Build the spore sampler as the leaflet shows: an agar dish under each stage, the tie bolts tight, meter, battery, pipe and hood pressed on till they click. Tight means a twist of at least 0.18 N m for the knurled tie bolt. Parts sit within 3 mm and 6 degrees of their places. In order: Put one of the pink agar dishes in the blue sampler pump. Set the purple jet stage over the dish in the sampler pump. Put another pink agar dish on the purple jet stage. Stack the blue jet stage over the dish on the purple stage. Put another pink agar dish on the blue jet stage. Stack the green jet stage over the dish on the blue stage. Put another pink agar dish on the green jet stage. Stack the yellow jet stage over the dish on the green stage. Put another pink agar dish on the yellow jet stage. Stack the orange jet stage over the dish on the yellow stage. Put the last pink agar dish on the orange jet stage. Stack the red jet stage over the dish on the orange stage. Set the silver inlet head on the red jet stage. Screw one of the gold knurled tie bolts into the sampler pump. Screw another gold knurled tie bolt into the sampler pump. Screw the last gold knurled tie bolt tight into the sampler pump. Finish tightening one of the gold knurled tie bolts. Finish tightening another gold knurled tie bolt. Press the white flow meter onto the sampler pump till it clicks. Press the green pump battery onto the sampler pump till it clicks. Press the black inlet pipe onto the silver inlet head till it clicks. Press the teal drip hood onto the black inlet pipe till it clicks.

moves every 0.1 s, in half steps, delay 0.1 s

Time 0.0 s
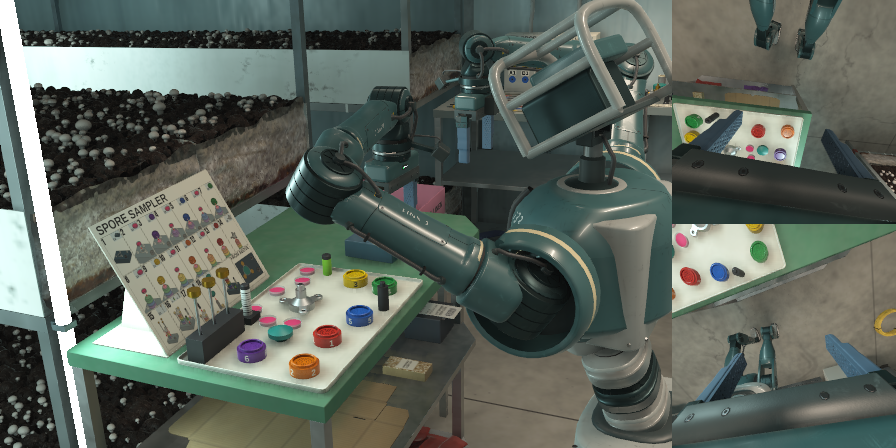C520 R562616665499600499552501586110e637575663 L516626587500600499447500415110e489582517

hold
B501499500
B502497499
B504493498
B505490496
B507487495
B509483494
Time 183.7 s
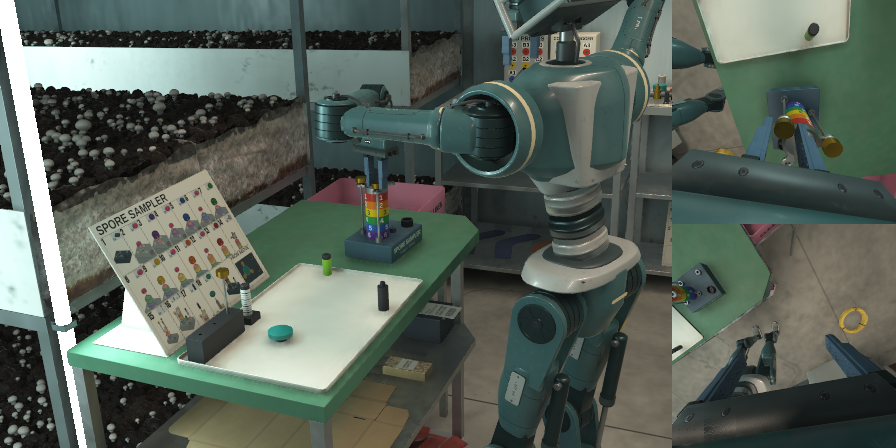C520 R609589785499600499571501570110e681548765 L514652735501600499431501572032e492592663

hold
L500500500500500500497
L500500500
L500500500500500500497
hold
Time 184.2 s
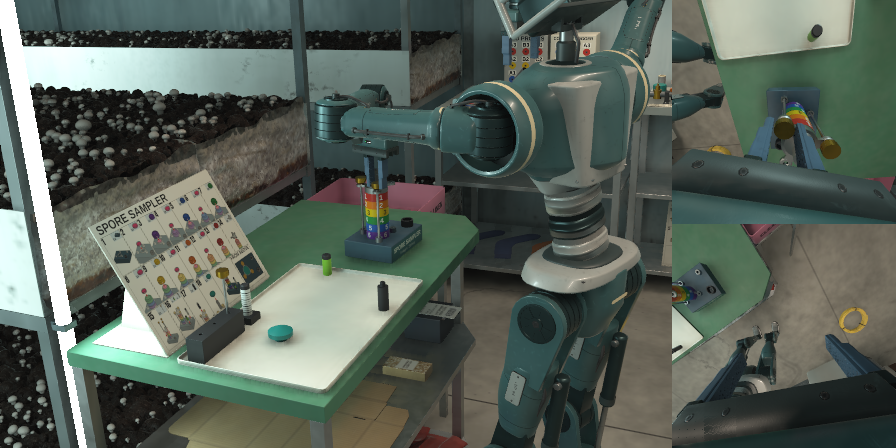C520 R609589785499600499571501570110e681548765 L514652735501600499429501571029e492592663

L500500500500500500497
hold
L500500500500508500500
L500500500500544500500
L500500500500584500500
L500500500500606500500
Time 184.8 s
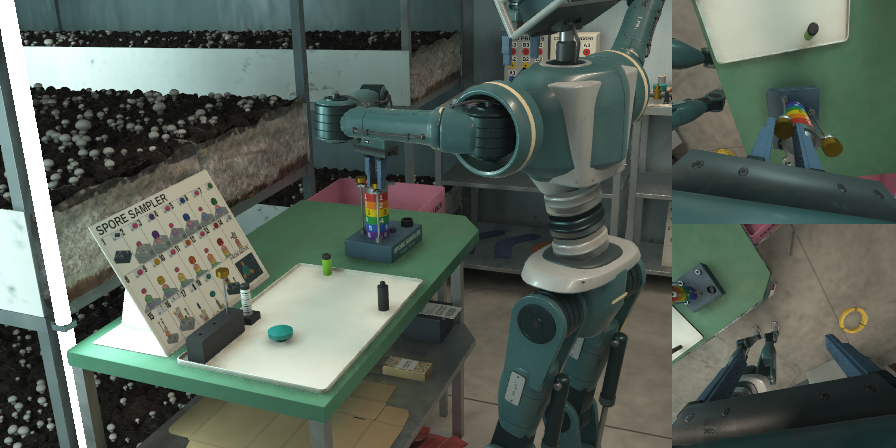C520 R609589785499600499571501570110e681548765 L514652735501600499439501579025e492592663

L500500500500610500500
L500500500501610498500e500494500
L500500500501610498500
L500500500500610500500
L500500500500610500500
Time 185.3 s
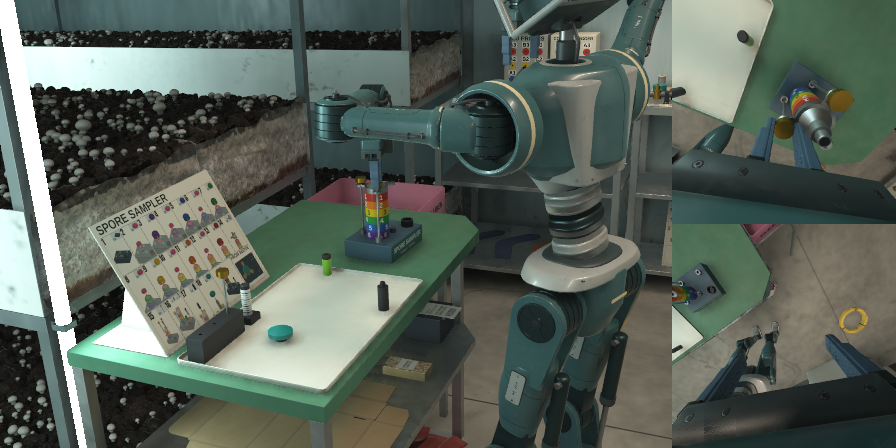C520 R609589785499600500571501570110e681548765 L514652735501600499522501598025e492592663

L500500500501610498500
L500500500501610498500
L501500498502610501500
L501500498500610500500
L501500498501610498500
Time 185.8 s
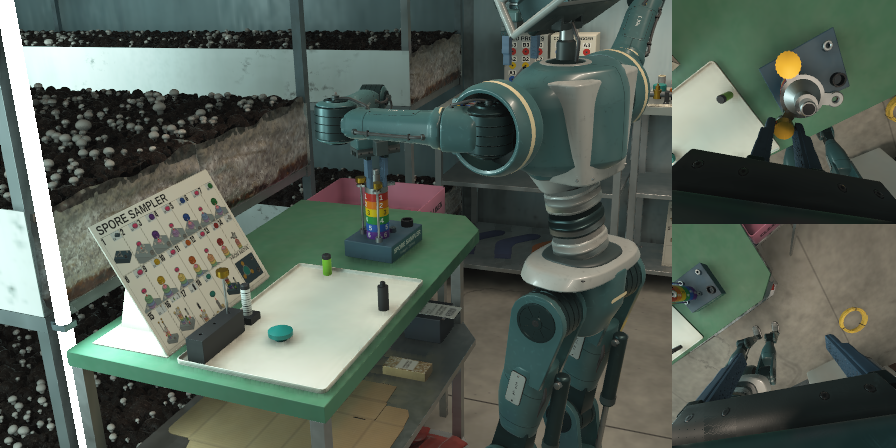C520 R609589785499600499571501570110e681548765 L514652735500600499597500524025e492593663

L500500500501612498500
L500500500500612500500
L500500500500610500500
L500500500500608500500
L500500500500610500500
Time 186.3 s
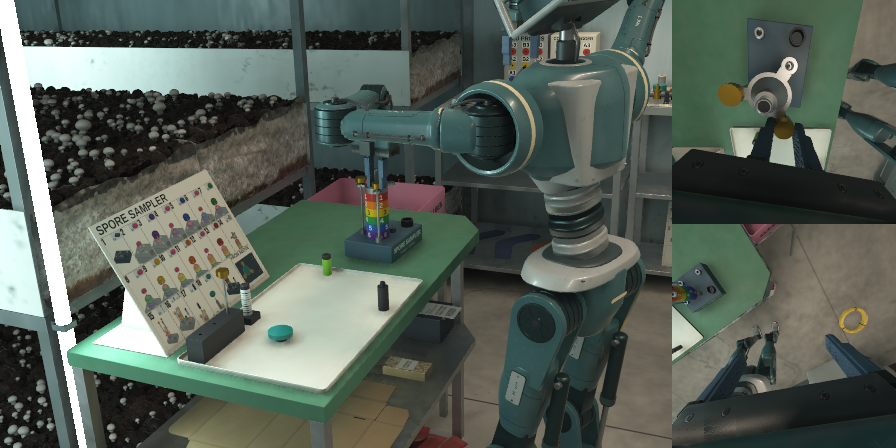C520 R609589785499600499571501570110e681548765 L514652735500600499573499431025e492594663

L500500500500610500500e500494497
L500500500501612498500
L500500500500610500500
L500500500500610500500
L500500500500610500500
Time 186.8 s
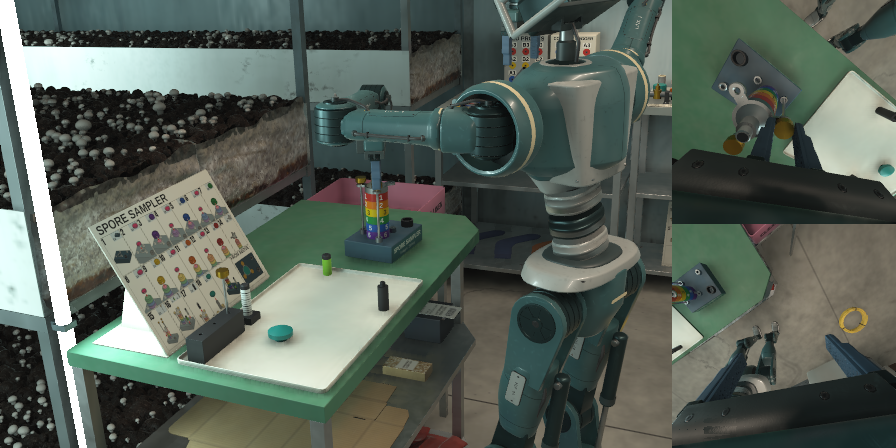C520 R609589785499600499571501570110e681548765 L514652735501600500481500402025e492594663

L500498500500610500500
L500498500500610500500
L500498500501610498500
L500498500501610498500
L500498500500604500506
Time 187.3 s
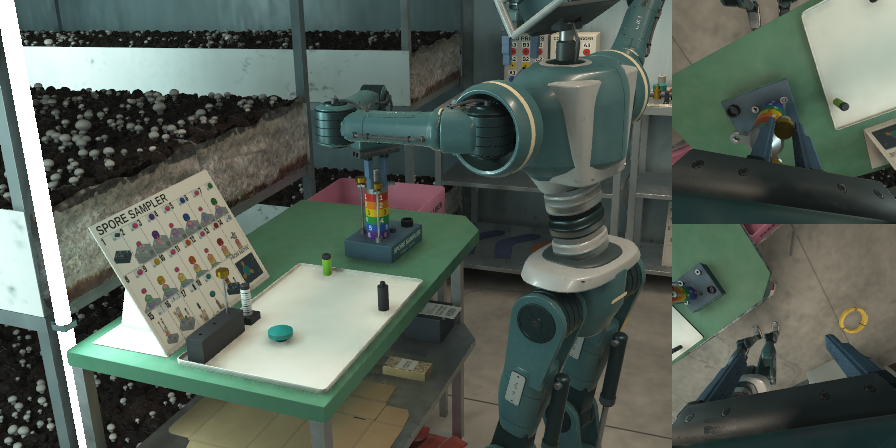C520 R609589785499600499571501570110e681548765 L514652735501600499407500463025e492595663

L500498500500566500500
hold
hold
L500502500500492500500
L500502500500456500500e500492497
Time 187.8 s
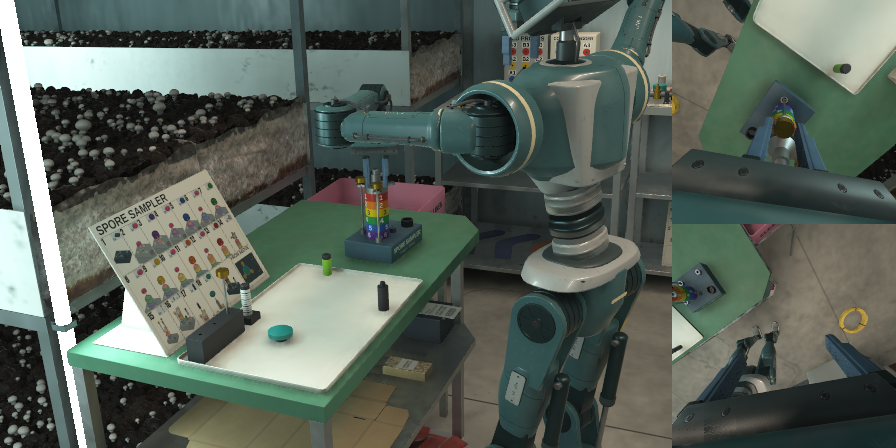C520 R609589785499600499571501570110e681548765 L514652735501600500401501512031e492595663

L501500498500416500500
L500500500500394500500
L500500500499390502500
L500500500499390502500
L500500500500390500500
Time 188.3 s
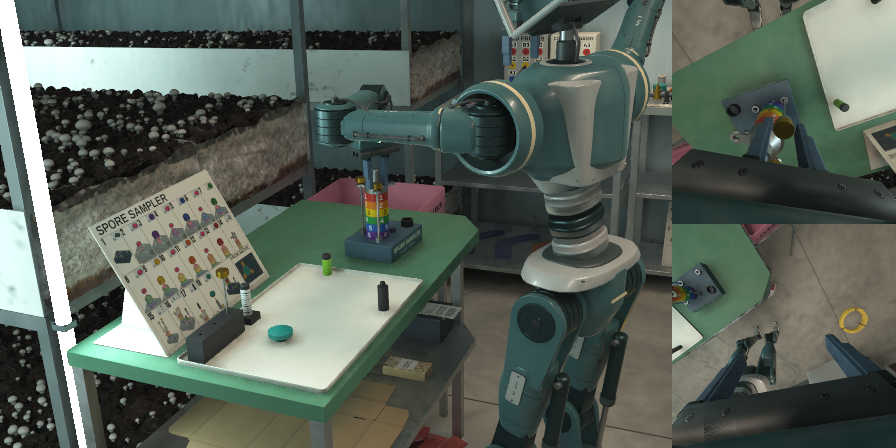C520 R609589785499600499571501570110e681548765 L514652735501600500417500444031e492594663

L500500500500390500500
L500500500500390500500
L500500500500390500500
L500500500500390500500e500496500
L500500500500390500500
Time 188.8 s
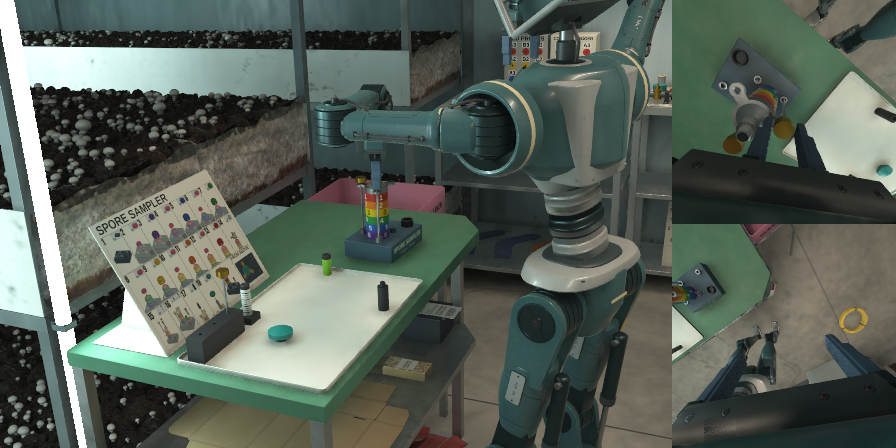C520 R609589785499600499571501570110e681548765 L514652735500600499502499400031e492595663

L500500500500390500500
L500500500500390500500
L500500500500390500500
L500500500500390500500e500494497
L500500500500392500500
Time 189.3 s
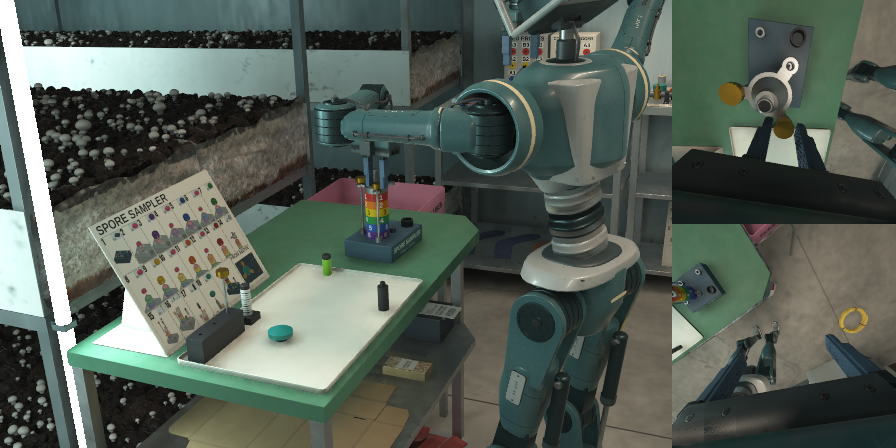C520 R609589785499600499571501570110e681548765 L514652735501600500585499448031e492594663

L500500500500392500500
L500500500500390500500
L500500500500388500500
L500500500500390500500
L500500500498392499500e500494500
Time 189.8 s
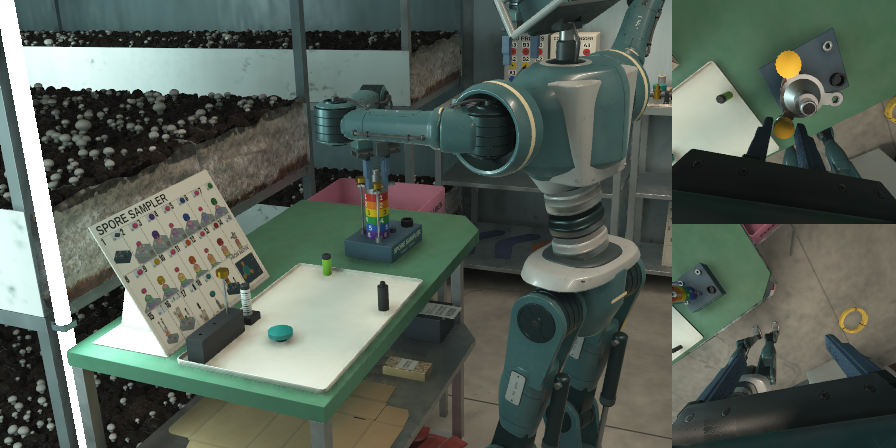C520 R609589785499600499571501570110e681548765 L514652735501600500590499544031e492594663

L500500500498390499500
L500500500499388502500
L500502500499390502500
L500498500500390500500
L500498500500390500500
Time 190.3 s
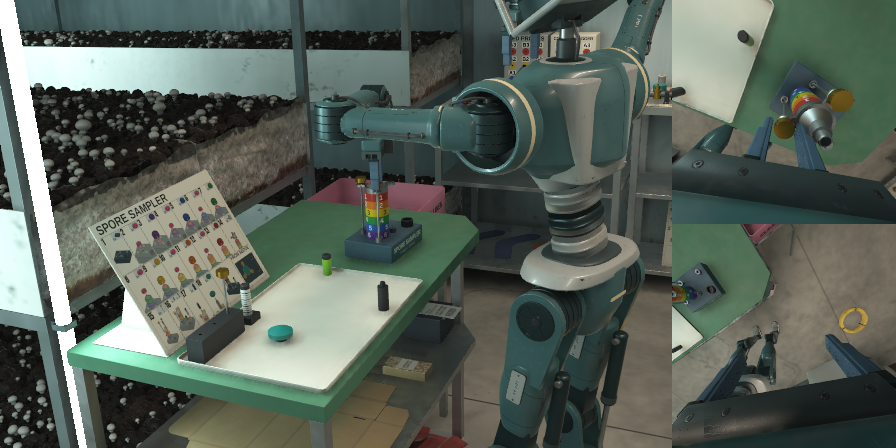C520 R609589785499600499571501570110e681547765 L514652735501600499512501599031e492593663

L500500500500392500500e502492504
L500500500500398500500
L500500500500434500500
L500498500500474500500
hold
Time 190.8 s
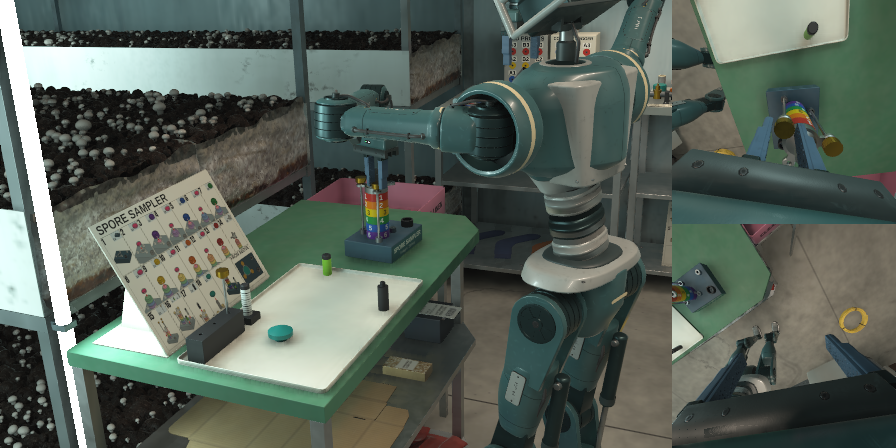C520 R609589785499600499571501570110e681548765 L514652735501600500432500573031e492592663

hold
L500500500498502499497
hold
L500500500500500500500
L500502500500500500497
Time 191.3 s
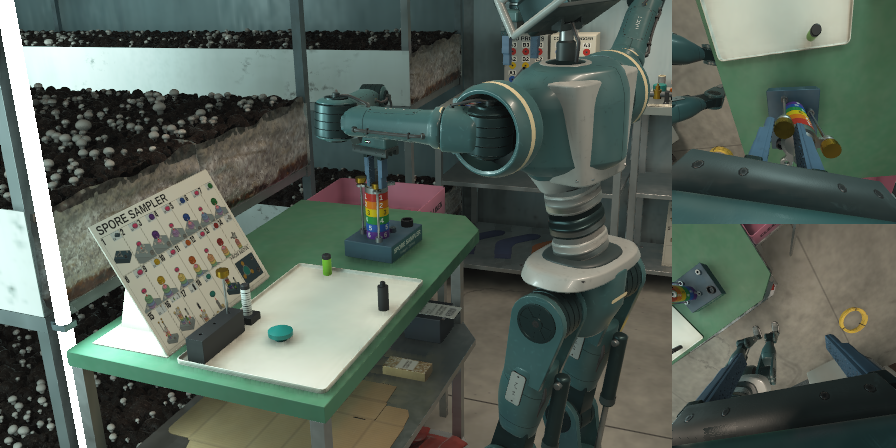C520 R609589785499600499571501570110e681548765 L514652735501600499431501572028e492592663

hold
L500500500500500500497
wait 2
L500500500500506500500
L500500500500544500500
L500500500500586500500
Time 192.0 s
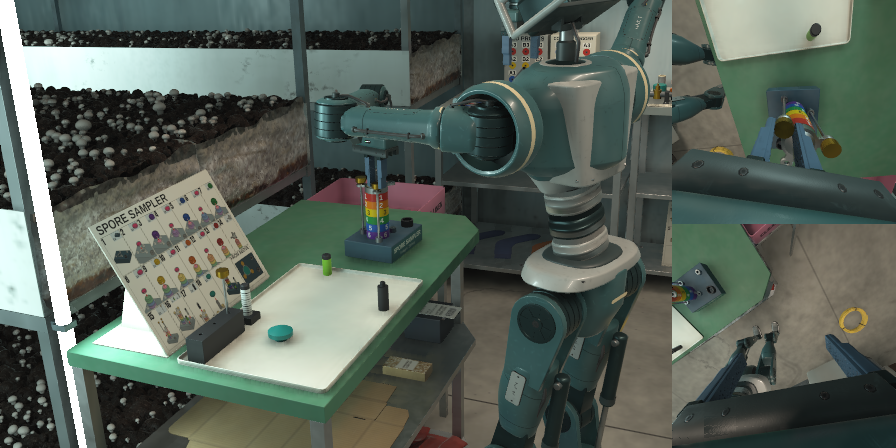C520 R609589785499600499571501570110e681548765 L514652735501600499432501573025e492592663

L500500500500606500500
L500500500500610500500
L500500500501610498500
L500500500501610498500
L500500500502610501500
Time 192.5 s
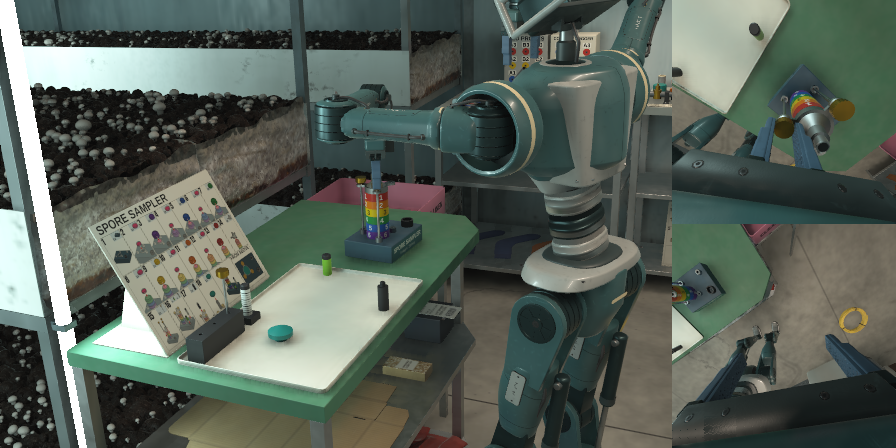C520 R609589785499600499571501570110e681548765 L514652735501600499514501599025e492593663

L500500500502610501500
L500500500501610498500e500496500
L500500500501610498500
L500500500501610498500
L500500500500610500500
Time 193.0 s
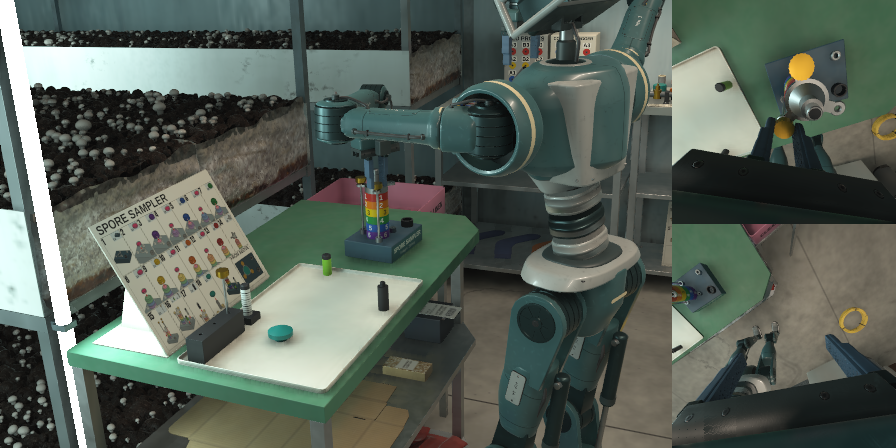C520 R609589785499600499571501570110e681548765 L514652735501600499591500542025e492593663

L500500500500610500500
L500500500501610498500
L500500500501610498500
L500500500501610498500
L500500500500612500500
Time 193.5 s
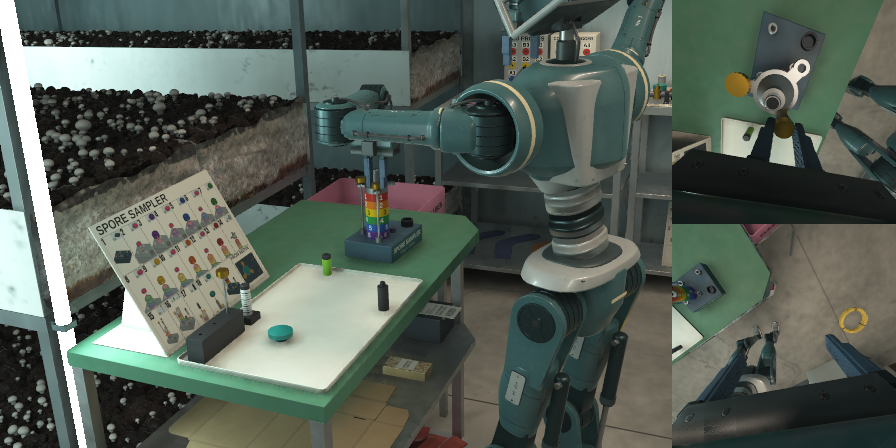C520 R609589785499600499571501570110e681548765 L514652735501600499584499446025e492594663

L500500500500612500500
L500500500500610500500
L500500500501610498500e500492497
L500500500501610498500
L500500500500610500500
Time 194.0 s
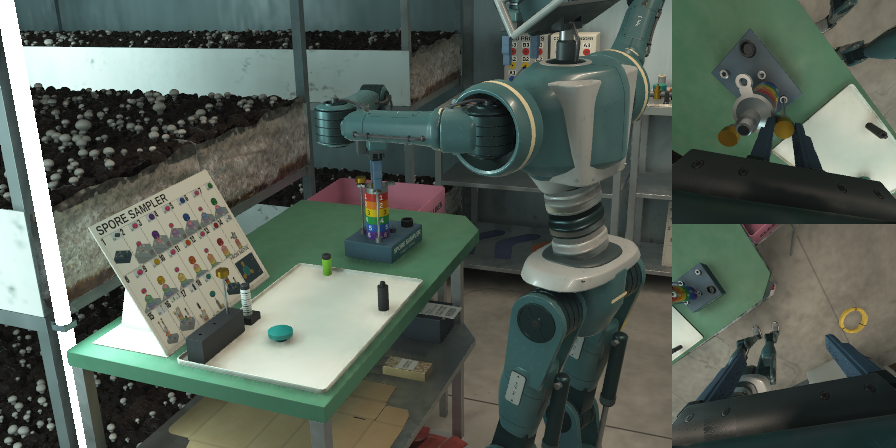C520 R609589785499600499571501570110e681548765 L514652735501600499500499400025e492594663

L500500500500610500500
L501500498500610500500
L501500498500610500500
L501500498501610498500
L501500498501610498500
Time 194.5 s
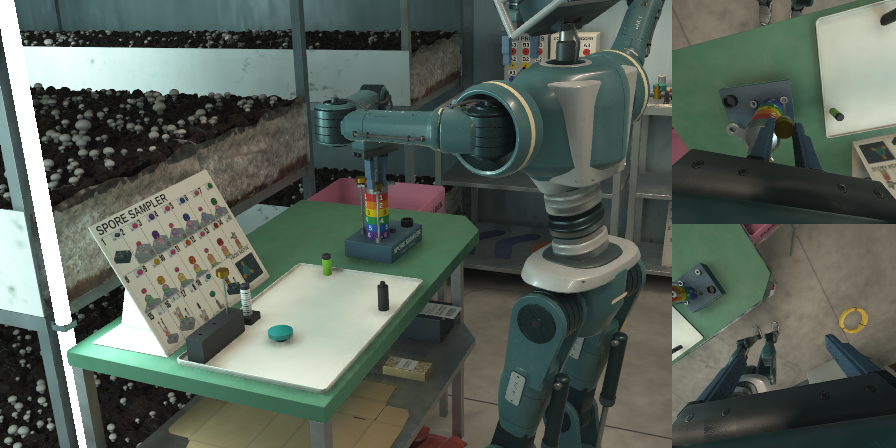C520 R609589785499600499571501570110e681548765 L514652735500600499416500446025e492594663

L500500500500602500506
L500500500500566500500
L500500500500526500500
hold
L500500500500500500500
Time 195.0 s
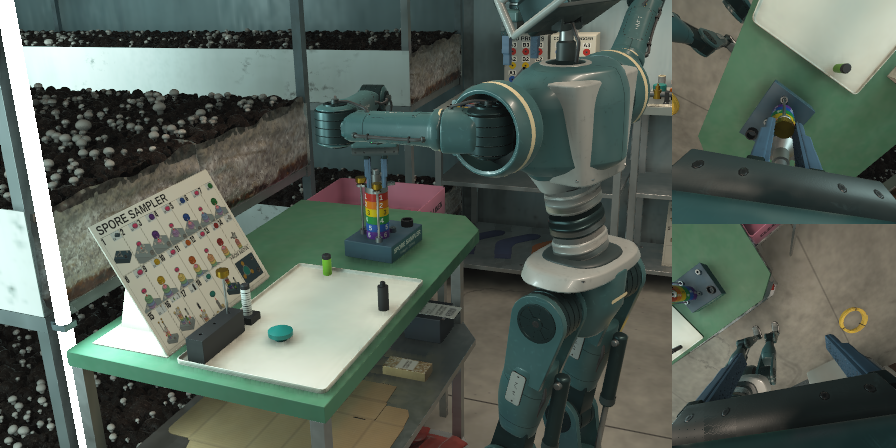C520 R609589785499600499571501570110e681548765 L514652735501600500401501512029e492595663

hold
L500500500500492500500
L500500500500456500500
L500500500500416500500
L500500500500394500500e500496500
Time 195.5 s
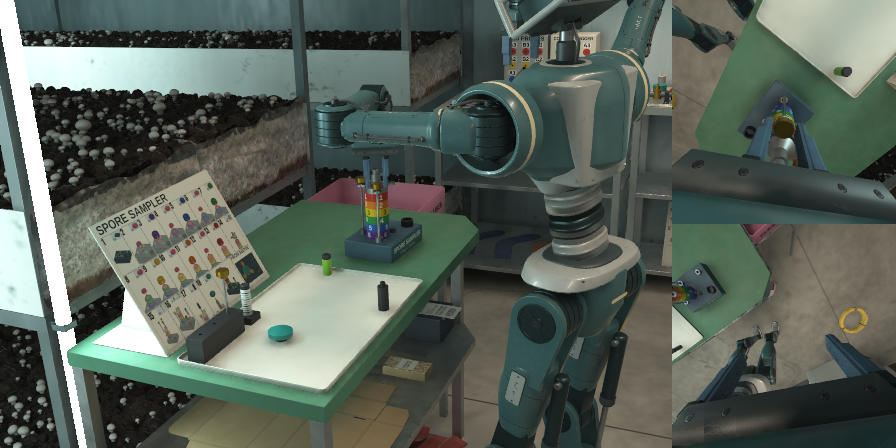C520 R609589785499600499571501570110e681548765 L514652735501600500400501500031e492595663

L500500500500392500500
L500500500500392500500
L501500498498392499500
L500500500498390499500
L500500500500390500500e500494497
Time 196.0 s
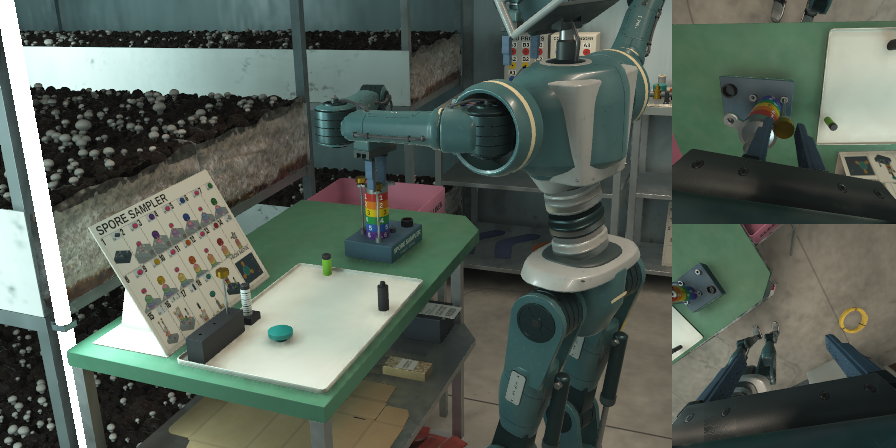C520 R609589785499600499571501570110e681548765 L514652735501600499444500417031e492595663

L500500500499392502500
L500498500499392502500
L500498500500390500500
L500500500500390500500
L500500500500390500500
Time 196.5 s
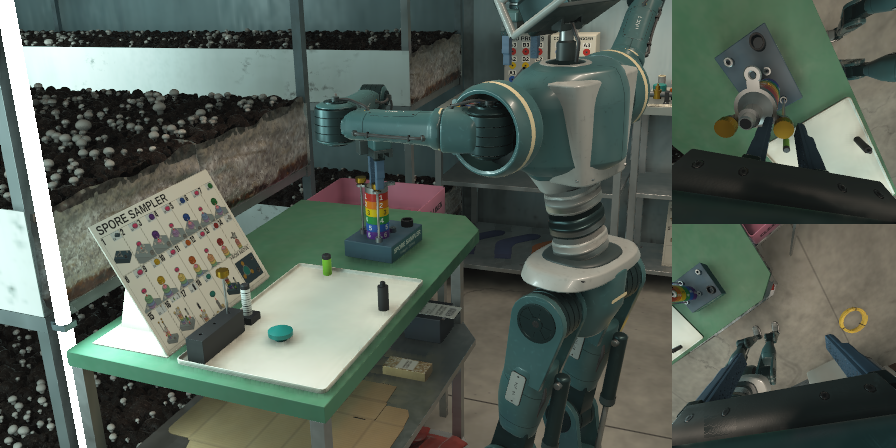C520 R609589785499600499571501570110e681548765 L514652735501600499539499408031e492594663

L500500500500392500500
L500500500500390500500
L500500500499392502500e500492497
L500500500499392502500
L500500500500392500500
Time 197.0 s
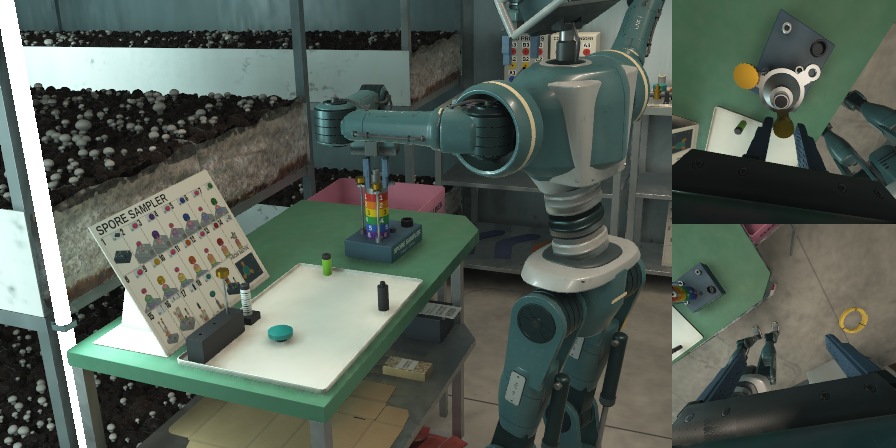C520 R609589785499600499571501570110e681548765 L514652735501600499598499483031e492594663

L500500500500390500500
L500500500500390500500
L500500500500390500500
L500500500500390500500
L500500500500390500500
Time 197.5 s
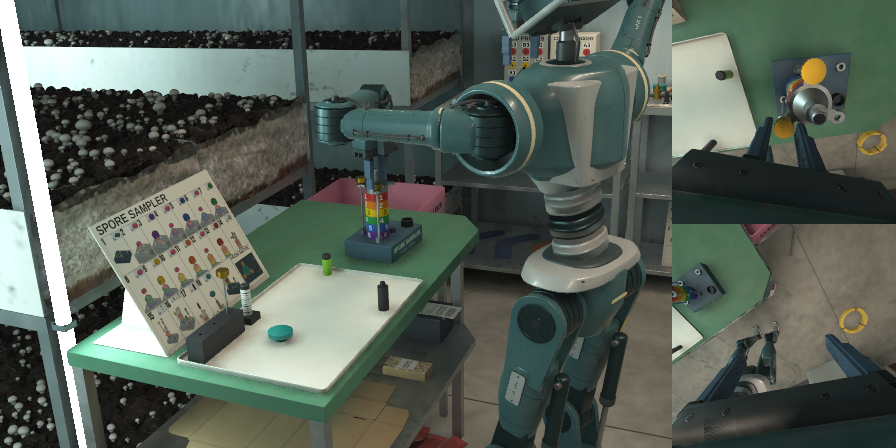C520 R609589785499600499571501570110e681548765 L514652735501600500569500573031e492593663

L500500500498392499500e500494500
L500500500498392499500
L500500500500390500500
L500502500499390502500
L500500500499398502500
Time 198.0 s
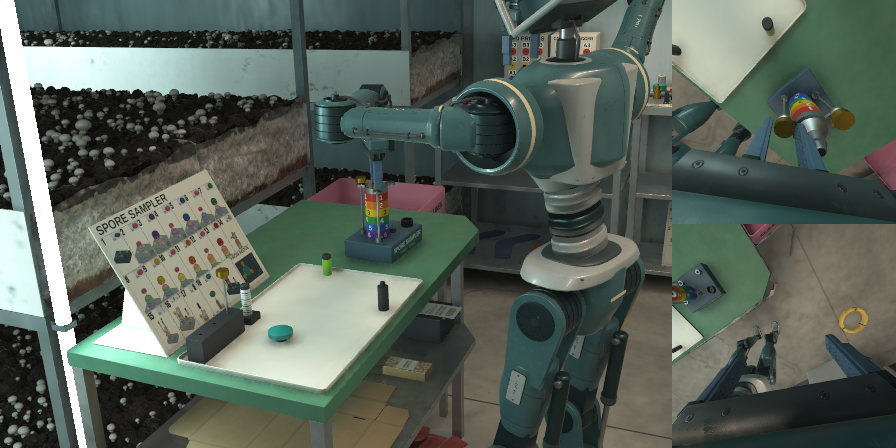C520 R609589785499600499571501570110e681547765 L514652735501600500476501597031e492593663

L500500500500436500500
L500500500500474500500
hold
hold
L500500500500502500497
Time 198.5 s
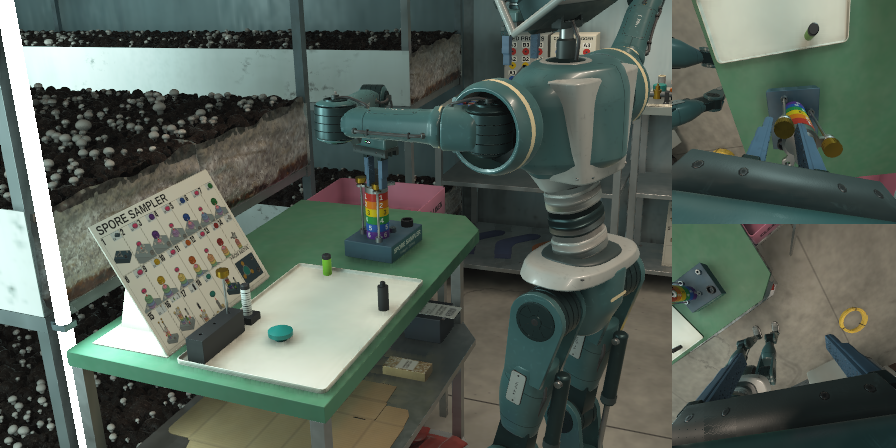C520 R609589785499600499571501570110e681548765 L514652735500600499433501574031e492593663

hold
L500500500500500500497
hold
L500500500500500500497
hold
L500500500500508500500
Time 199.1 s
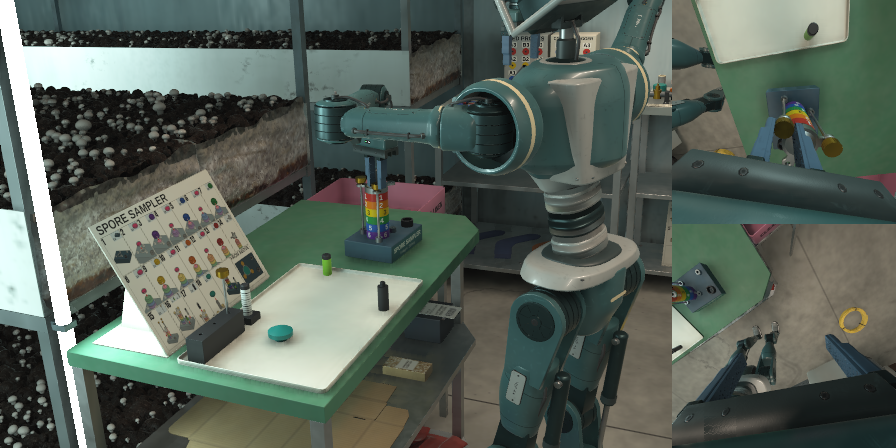C520 R609589785499600499571501570110e681548765 L514652735500600499433501574025e492593663

L500500500500544500500
L500500500500584500500
L500500500501606498500
L500500500501610498500e500496497
L500500500500608500500
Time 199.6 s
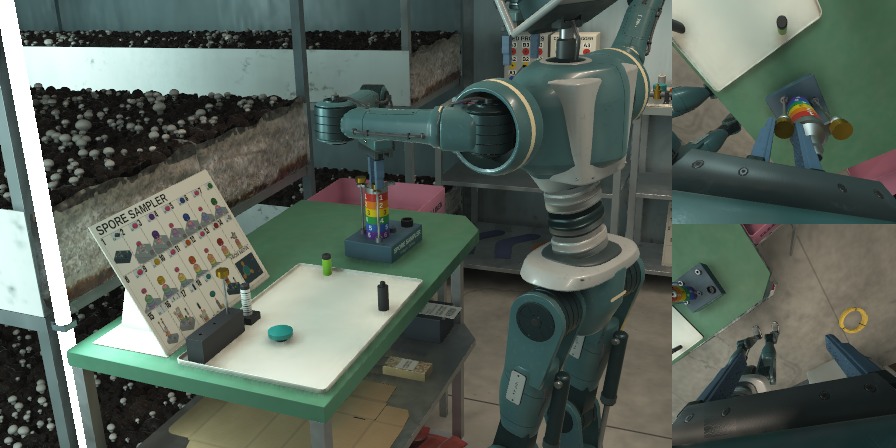C520 R609589785499600499571501570110e681548765 L514652735501600499478501598025e492593663

L500500500500608500500
L501500498500610500500
L501500498500610500500
L501500498501610498500
L501500498501610498500
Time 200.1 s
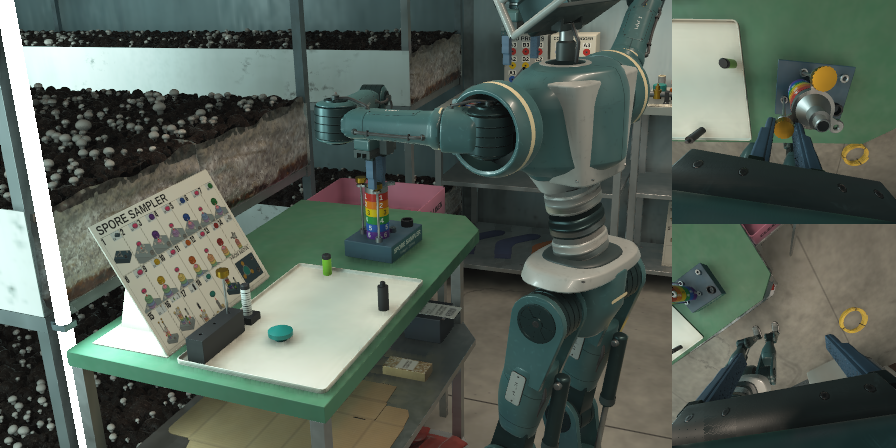C520 R609589785499600499571501570110e681548765 L514652735500600499569500572025e492593663

L501500498500610500500
L501500498500610500500
L501498498500610500500e500496500
L500498500501610498500
L500498500501608498500
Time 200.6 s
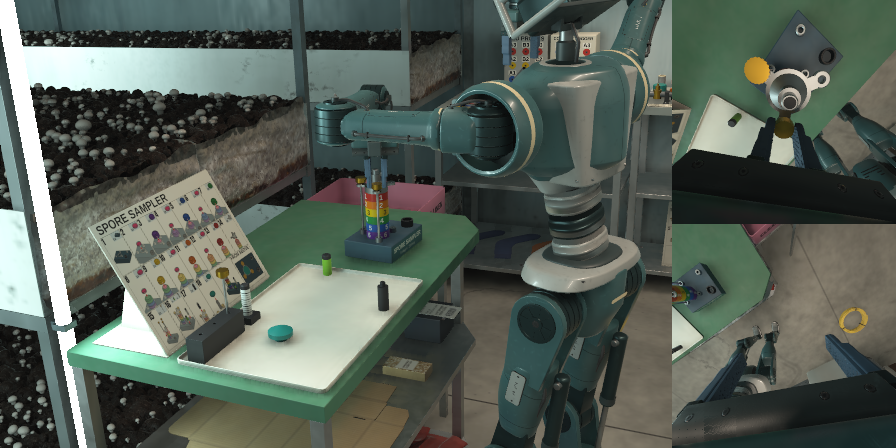C520 R609589785499600499571501570110e681548765 L514652735500600499598499481025e492594663

L500498500500608500500
L500498500500610500500
L500498500500610500500
L500498500500610500500
L500498500500610500500
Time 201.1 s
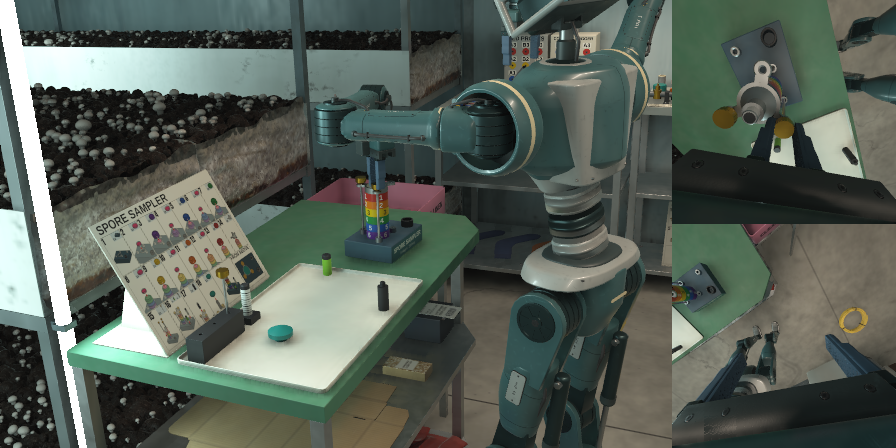C520 R609589785499600499571501570110e681548765 L514652735501600499537499407025e492594663

L500498500501610498500
L500498500501608498500
L500498500500608500500e500494497
L500498500500610500500
L500498500500610500500
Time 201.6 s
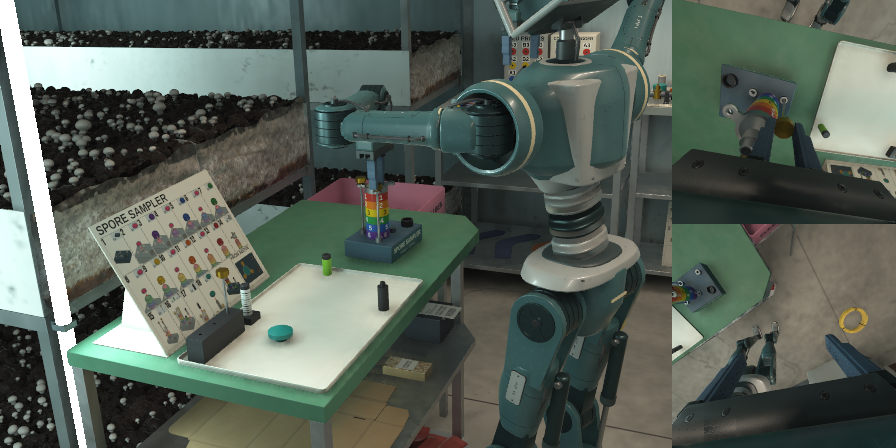C520 R609589785499600499571501570110e681548765 L514652735501600499451500413025e492595663

L500498500500610500500
L500498500501608498500
L500498500501602498506
L500498500500566500500
hold
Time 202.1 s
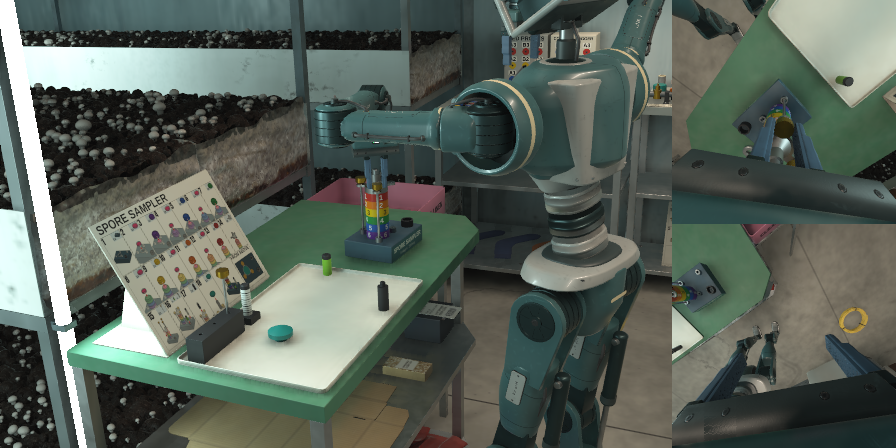C520 R609589785499600499571501570110e681548765 L514652735501600499400501501030e492595663

hold
L500502500500492500500
L500500500500456500500
L501500498500416500500
L500500500500396500500
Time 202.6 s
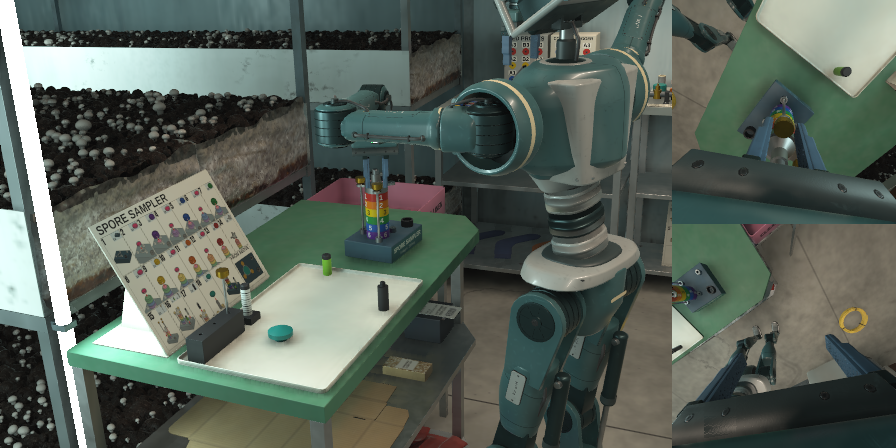C520 R609589785499600499571501570110e681548765 L514652735500600499400500500031e492595663

Re498500499 L500500500500392500500e500494500
L500500500500392500500
L500500500500392500500
L500500500500392500500
L500500500500392500500
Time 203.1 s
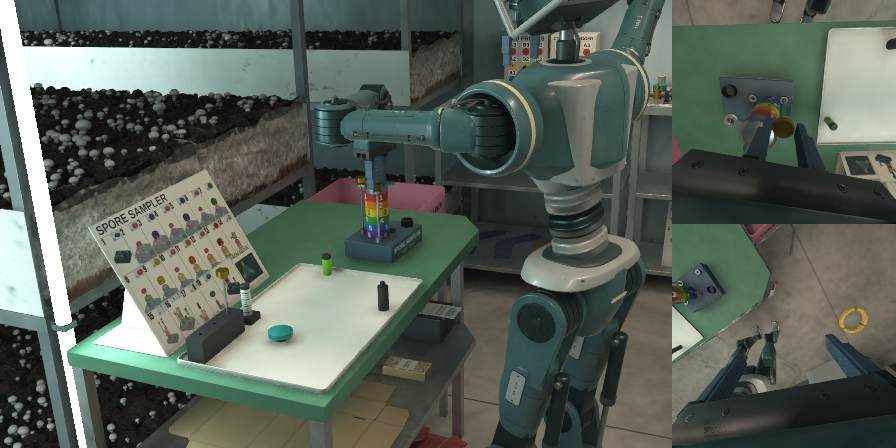C520 R609589785499600499571501570110e681548765 L514652735501600500443500418031e492594663

L500500500500392500500
L500500500500392500500
L500500500500392500500e500494497
L500500500498392499500
L498500499498392499500
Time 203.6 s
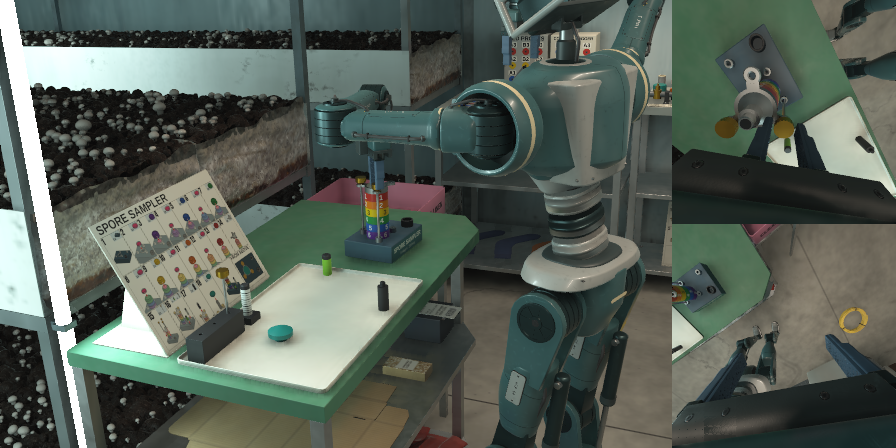C520 R609589785499600499571501570110e681548765 L514652735501600500537500407031e492594663

L500500500499392502500
L500500500499392502500
L500500500500392500500
L500500500500392500500
L500500500500392500500e500494500
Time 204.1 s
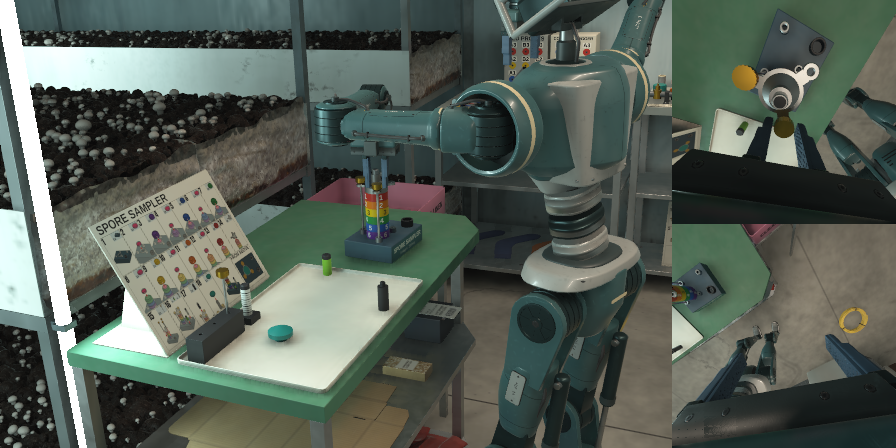C520 R609589785499600499571501570110e681548765 L514652735501600499595499470031e492594663

L500500500500392500500
L500500500500392500500
L500500500499392502500
L500498500499392502500
L500500500500392500500
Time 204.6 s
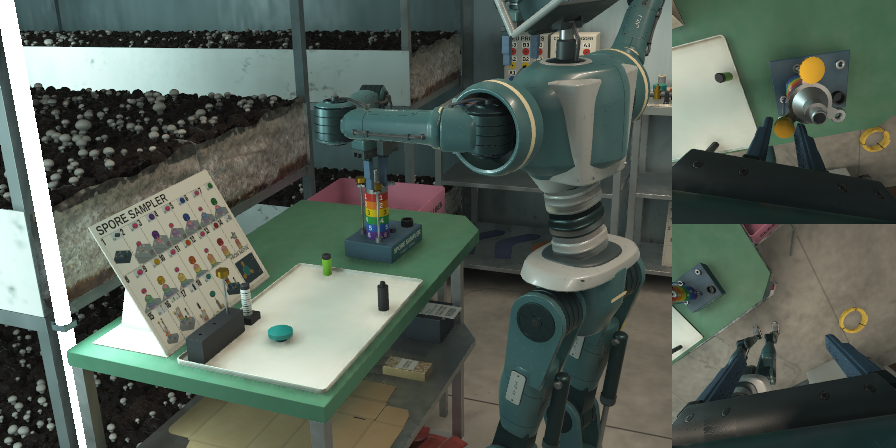C520 R609589785499600499571501570110e681548765 L514652735501600500571500570031e492593663

L500500500500392500500e500494497
L500500500500392500500
L502500501500392500500
L502500501498392499500
L500500500498400499500
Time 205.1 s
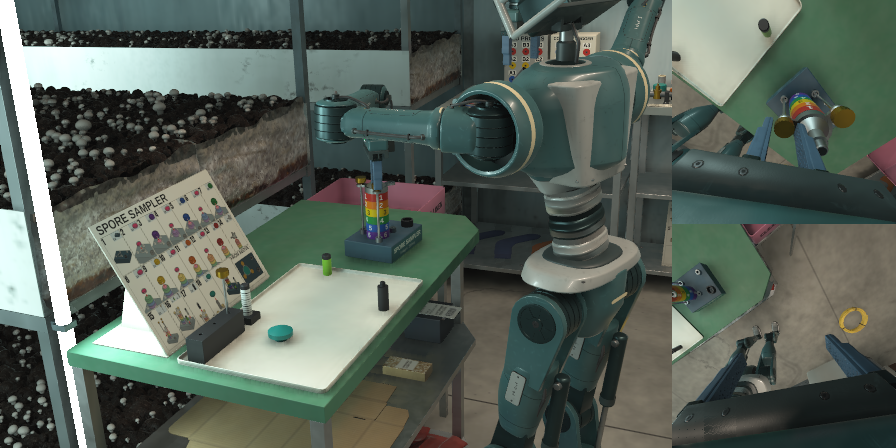C520 R609589785499600499571501570110e681548765 L514652735500600500481500598031e492593663

L500500500500436500500
L500500500500474500500
hold
hold
L500500500500502500497
